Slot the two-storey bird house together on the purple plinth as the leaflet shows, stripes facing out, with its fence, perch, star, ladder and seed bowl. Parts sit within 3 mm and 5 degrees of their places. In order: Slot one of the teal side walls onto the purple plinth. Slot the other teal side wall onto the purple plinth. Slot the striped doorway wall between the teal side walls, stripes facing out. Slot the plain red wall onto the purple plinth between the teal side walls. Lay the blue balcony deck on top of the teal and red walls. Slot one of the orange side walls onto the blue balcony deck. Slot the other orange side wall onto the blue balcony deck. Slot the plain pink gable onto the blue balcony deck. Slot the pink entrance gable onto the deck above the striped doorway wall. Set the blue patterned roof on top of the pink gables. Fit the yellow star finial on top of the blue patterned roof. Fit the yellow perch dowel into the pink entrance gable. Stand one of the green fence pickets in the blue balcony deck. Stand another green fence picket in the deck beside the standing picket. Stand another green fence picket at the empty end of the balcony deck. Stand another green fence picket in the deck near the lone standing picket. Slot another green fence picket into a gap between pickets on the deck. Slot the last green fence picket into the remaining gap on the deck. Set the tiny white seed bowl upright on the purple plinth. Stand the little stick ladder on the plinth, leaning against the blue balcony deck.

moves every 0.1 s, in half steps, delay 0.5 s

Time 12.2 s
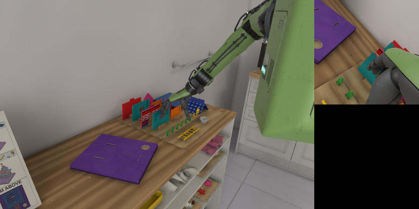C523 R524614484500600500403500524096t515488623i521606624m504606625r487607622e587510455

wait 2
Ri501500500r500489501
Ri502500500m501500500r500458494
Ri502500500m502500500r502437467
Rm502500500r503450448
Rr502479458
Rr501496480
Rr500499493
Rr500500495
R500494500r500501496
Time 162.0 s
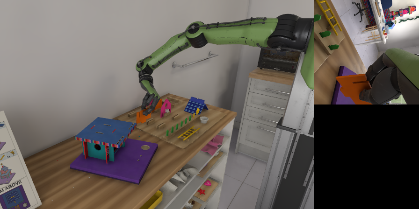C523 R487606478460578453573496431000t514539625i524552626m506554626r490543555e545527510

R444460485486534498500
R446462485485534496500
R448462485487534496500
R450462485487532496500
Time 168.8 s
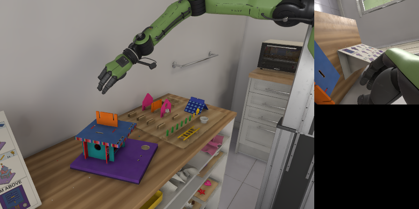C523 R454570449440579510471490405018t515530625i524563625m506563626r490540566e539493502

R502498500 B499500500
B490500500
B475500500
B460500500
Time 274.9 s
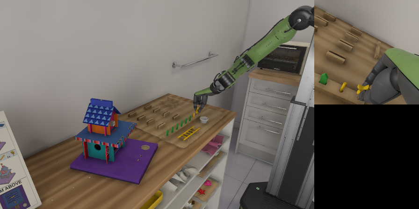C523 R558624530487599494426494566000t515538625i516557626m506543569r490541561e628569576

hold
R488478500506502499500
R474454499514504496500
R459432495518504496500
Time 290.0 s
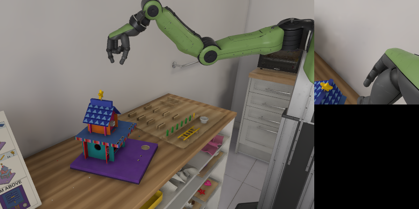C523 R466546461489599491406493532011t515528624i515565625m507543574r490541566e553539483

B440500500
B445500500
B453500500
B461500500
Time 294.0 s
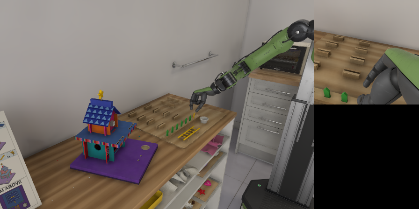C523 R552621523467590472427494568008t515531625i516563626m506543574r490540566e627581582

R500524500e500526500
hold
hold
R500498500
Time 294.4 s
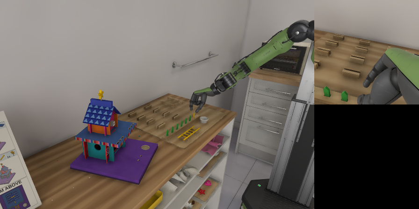C523 R552622523467590472427494568008t515531625i516563626m506543574r490540566e627582582

hold
hold
R502500500
R504498499500502500500
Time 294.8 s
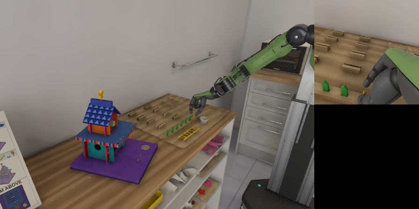C523 R552626523467590472427494568008t515531625i516563626m506543574r490540566e627586582

hold
R502498498
hold
hold
R500502500
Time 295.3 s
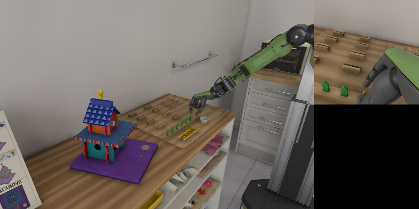C523 R552626523467590472427494568008t515531625i516563626m506543574r490540566e627586582

R500508500e500510500
R500520500e500520500
R500524500e500524500
R500514500
hold
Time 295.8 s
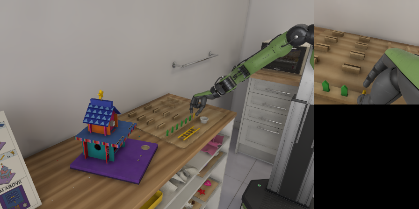C523 R553626523467590472428495569008t515531625i516563626m506543574r490540566e627586582

hold
hold
hold
Rt500507500i500494500
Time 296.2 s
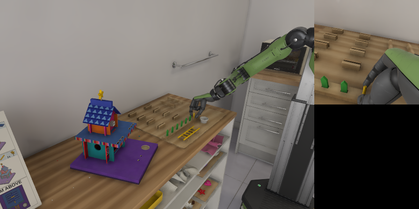C523 R553630523467590472428495569008t515531625i516563626m506543574r490540566e627590582

hold
Rt500503499i500497499
Rt500502499i500497499
Ri500498500
Rt500501500i500498500
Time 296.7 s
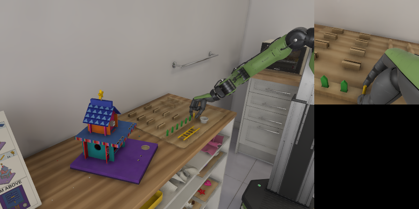C523 R553630523467590472428495569008t515531625i516563626m506543574r490540566e627590582

Rt500499500i500499500
Rt500503499i500496499m500500499r500500499
Rm500500497r500500497
R500498498
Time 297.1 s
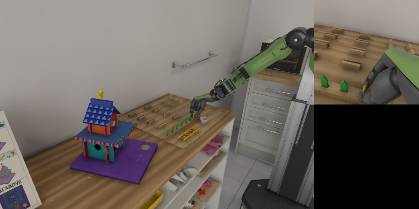C523 R553630523467590472428495569000t515536624i516558625m506543574r490540566e627590582

R500488498m500500497e500490500
R502474500r500501498e500476500
R502468500e500468502
R500478502i500498499m500500499e502476500
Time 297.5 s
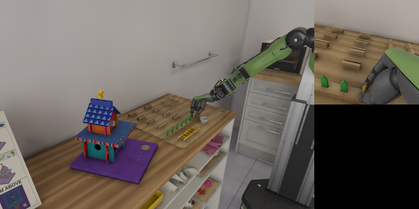C523 R553630523467590472428495569000t515537624i516556625m506543574r490540566e627590582

hold
hold
hold
hold
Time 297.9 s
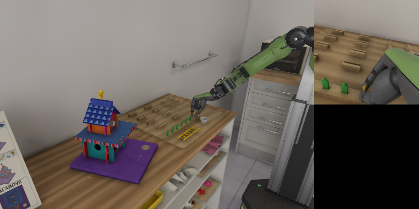C523 R553627523467590472428494569000t515537624i516555625m506544570r490540563e627588582

hold
R495492505506494501500
R485484512513486504500
R480476517519480508500
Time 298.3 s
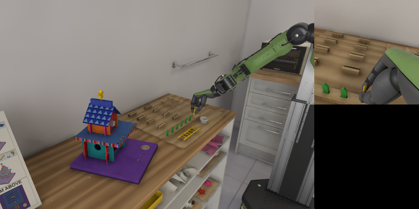C523 R553624523467590472428494569000t515537624i516555625m506544569r490541562e627585582

R479470521523476507500
R476468519525476509500
R478468517525476509500
R480468515525476509500
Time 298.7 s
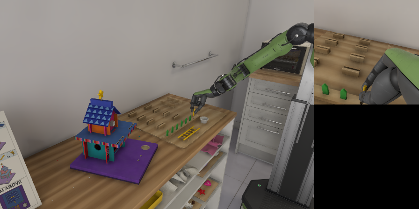C523 R552623524467591474426492566000t515537624i516555625m506544569r490541562e627584582

R480466513525476509500
R481468511525476509500t501503499
R481468509525476507500
R483468508525476507500
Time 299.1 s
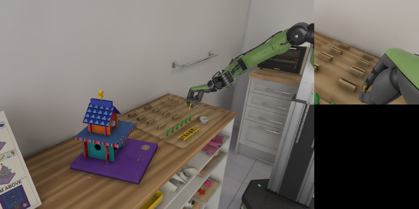C523 R547617528465592484417477550000t515537624i516555625m506544569r490541562e623578587

R485468506527476506500
R486468502527476506500
R488470500525476507500
R488470500525478507500
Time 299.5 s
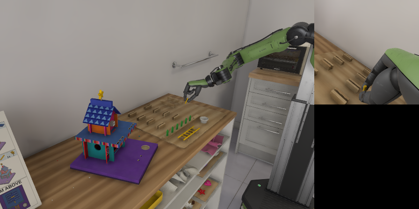C523 R542610531461592495411464528000t515537624i516555625m506544569r490541562e619569592

R490470497527478506500
R489472495527476506500
R491474495527478506500
R493472493527478506500
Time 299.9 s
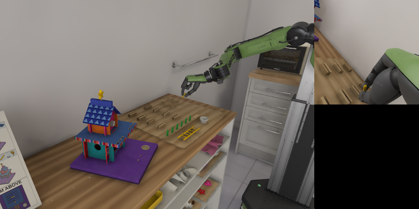C523 R539603533456590505410456504000t515538624i516555625m506544569r490541562e616560595

R492474489527478506500
R494474489527478506500
R494476487527478506500
R496476486527476506500
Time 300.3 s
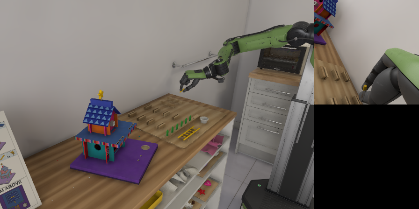C523 R536597532450585515414453480000t515538624i516555625m506544569r490541562e612551596

R498478484527478506500
R500478482527478506500
R500480482527478504500
R500480482527478506500
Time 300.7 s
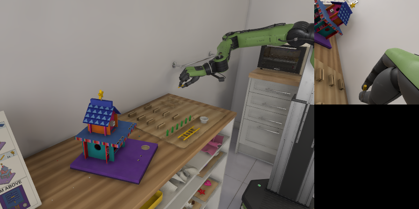C523 R534591531442578523422455456000t515538624i516555625m506544569r490541562e610543596

R501482480527478506500
R501482478527478506500
R503484477527476506500
R505486475527476504500
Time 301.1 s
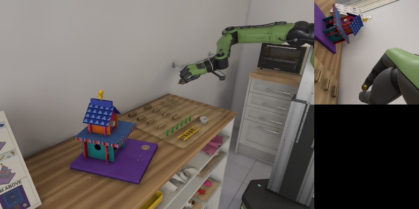C523 R533586527434570528433463436000t515538624i516555625m506544569r490541562e607535595

R505486477527478506500
R505488475527478506500
R507490475527478506500
R508490473527478506500
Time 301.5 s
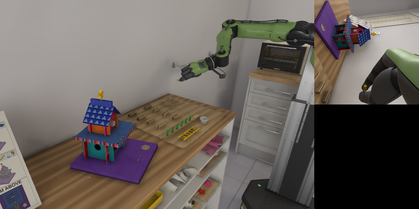C523 R533581523426560530447475419000t515538624i516555625m506544569r490541562e605526592

R508492473525478505500
R507494479519482504500
R506496487512488502500
R503498494506494501500
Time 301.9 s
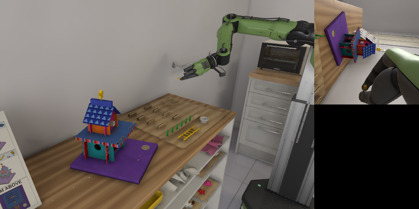C523 R534578518418551528463491408000t515538624i516555625m506544569r490541562e603518588

hold
hold
hold
B505500500
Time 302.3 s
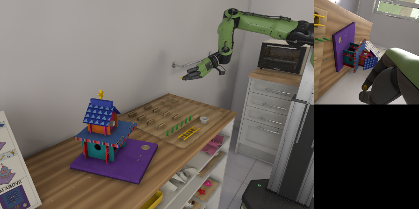C523 R535576513413543523477505403000t515538624i516555625m506544569r490541562e601512583

B514500500
B525500500
B534500500
B543500500
B551500500
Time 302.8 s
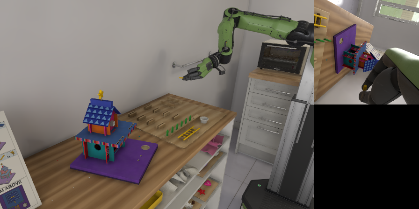C523 R536576512412542523478507403000t515538624i516555625m506544569r490541562e601511583

B558500500
B562500500
B566500500
B568500500
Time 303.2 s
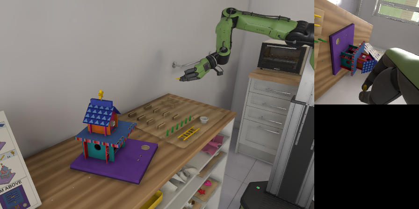C523 R530576505412542522478506403000t515538624i516555625m506544569r490541562e595511575

B569500500
B567500500
B565500500
B560500500
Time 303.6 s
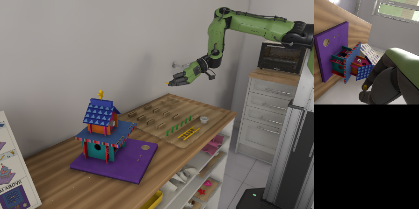C523 R516576486412542523478506403000t515538624i516555625m506544569r490541562e581511556

B555500500
B548500500
B540500500
B531500500
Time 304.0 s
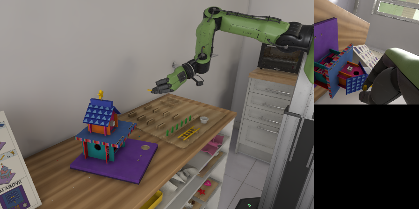C523 R497576462412542523478507403000t515538624i516555625m506544569r490541562e563511532

B521500500
B510500500
hold
hold
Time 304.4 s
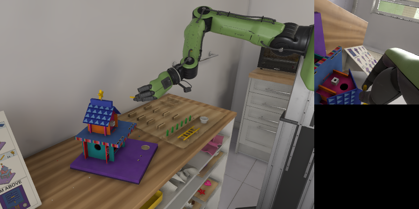C523 R483577442412542523478507403000t515538624i516555625m506544569r490541562e549511513

hold
hold
hold
hold
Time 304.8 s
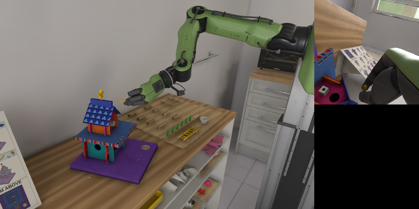C523 R477577434412542523478507403000t515538624i516555625m506544569r490541562e543511505

hold
hold
R498500498500498500500
R494500497
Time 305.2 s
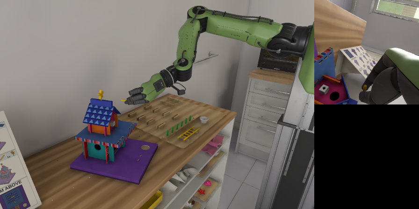C523 R477576435412542523478507403000t515538624i516555625m506544569r490541562e543511505

R496498497500498500500
hold
hold
hold
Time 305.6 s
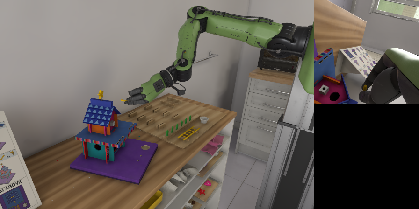C523 R477576435412542523478507403000t515538624i516555625m506544569r490541562e543511505

R500504500
R500516500e500514498
R500534500e500532498
R500548500e499540496
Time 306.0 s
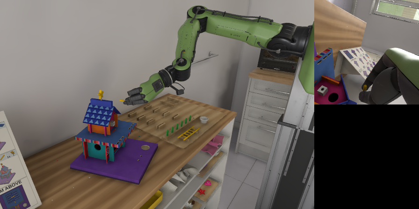C523 R477576434412542521480507402000t515538624i516555625m506544569r490541562e543510505

R500556498e497538490
R500554498e497538492
R500552498e499540494
R500548500e500544498
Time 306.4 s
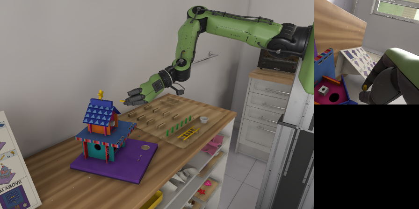C523 R477577435412542522479507402000t515538624i516555625m506544569r490541562e543512505

R500542500e501548504
R500528498e503546510
hold
hold
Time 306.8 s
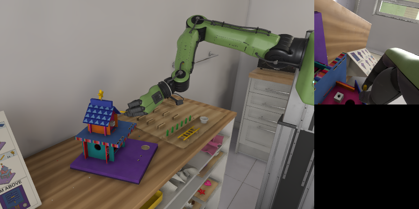C523 R477589435412543522479508402000t515538624i516555625m506544569r490541562e542521504

hold
R502500502
hold
R494502503
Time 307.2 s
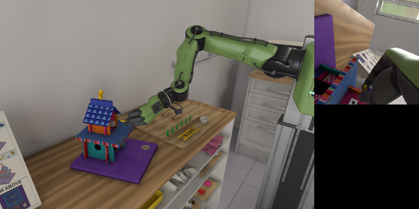C523 R476597434412543522479507402000t515538624i516555625m506544569r490541562e543531505

R477508507502498498500
R463514513503498496500
R473510510
R490504503
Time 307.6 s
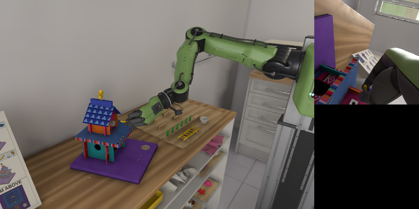C523 R477597434412542521480507402000t515538624i516555625m506544569r490541562e543532505

R500500500500500500500
hold
hold
R500504500500500498500
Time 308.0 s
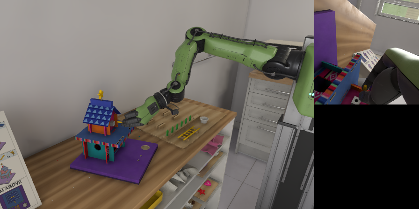C523 R472599436413544521480508402000t515538624i516555625m506544569r490541562e543531504

R502504502
hold
R502500500500502500500
hold
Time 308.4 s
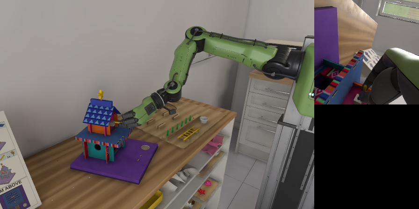C523 R471599437413544521481509402000t515538624i516555625m506544569r490541562e542531504

hold
hold
R500504500
R500508500e500512502
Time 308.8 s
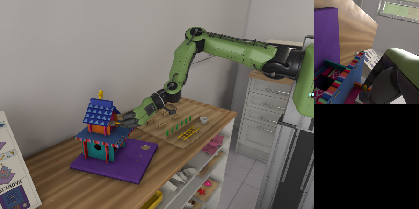C523 R471600437413545521481509402000t515538624i516555625m506544569r490541562e542531504

R500508500
hold
hold
hold
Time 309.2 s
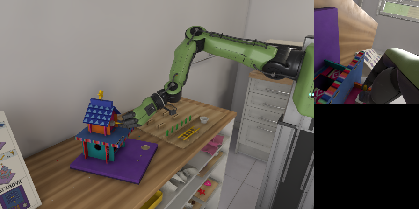C523 R471600437413545522480509402000t515538624i516555625m506544569r490541562e542530503

R500500500
R498500500
R494500501
R494500501
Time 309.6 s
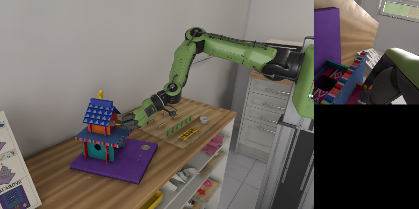C523 R471601437413545522480509402000t515538624i516555625m506544569r490541562e542532503

R494500501500498500500
R494500501
R494500501500500500500
R496500501
hold
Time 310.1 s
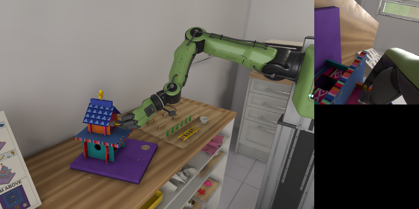C523 R470601437413545522480509402000t515538624i516555625m506544569r490541562e542531503

hold
R498500500
R496500501
R494500501
